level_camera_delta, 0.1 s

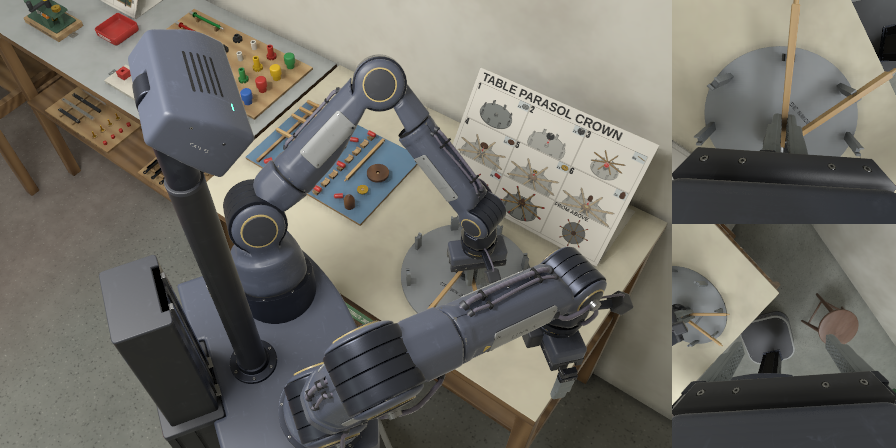R 244 1032 500, 0 100 0, 20 0 -98, 110. L 189 1288 809, 0 100 1, -100 0 -10, 7. Base. Camera 1364, -6 80 60, 100 8 0

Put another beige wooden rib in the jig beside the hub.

L500505500500500500493 B500500500
